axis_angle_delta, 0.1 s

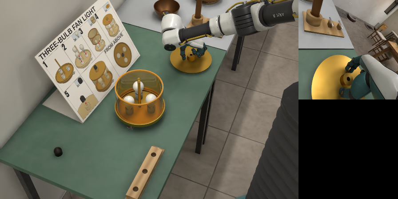R 75 -689 26, 0 0 -100, -100 7 0, 50, tips 15 14 124, 24 79 125, 6 79 125, -10 40 66, -21 39 60. Base. Camera 731 347 1115, -27 -61 -75, -91 41 -1

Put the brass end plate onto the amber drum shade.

position: 0.0 0.1 0.1; gripper: 5.0; thumb: 0.0 0.0 0.0; index: 0.0 0.0 0.0; middle: 0.0 0.0 0.0; ring: 0.0 0.0 0.0; little: 0.0 0.0 0.0
base: 0.0 0.0 0.0
